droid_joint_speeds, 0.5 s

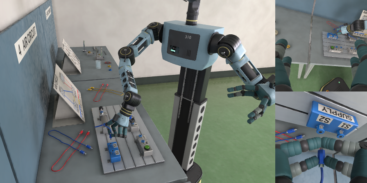R joints 66 6 -101 58 38 -57 -7, 611 -30 917, 55 -7 -83, 12 99 0, 0, tips 19 -5 107, 19 5 107, -19 12 107, -19 -11 108. L joints -24 37 61 115 -74 89 -122, 374 433 1216, 68 -59 -44, -52 -81 28, 112, tips 19 66 131, 19 -66 131, -19 -66 131, -19 66 131. Torso joints 861. Base. Camera 1127 589 1586, -66 -60 -45, -68 73 4

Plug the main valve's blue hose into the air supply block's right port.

[-0.08, -0.06, -0.01, -0.17, -0.04, 0.11, 0.00, 1.00, 0.000, 0.000, 0.000, 0.000, 0.000, 0.000, 0.000, 0.000, 0.000, 0.000, 0.000, 0.000, 0.00, 0.00, 0.00, 0.00, 0.00, 0.00, 0.00, 0.00, 0.000, 0.000, 0.000, 0.000, 0.000, 0.000, 0.000, 0.000, 0.000, 0.000, 0.000, 0.000, 0.000, 0.000, 0.000, 0.000]
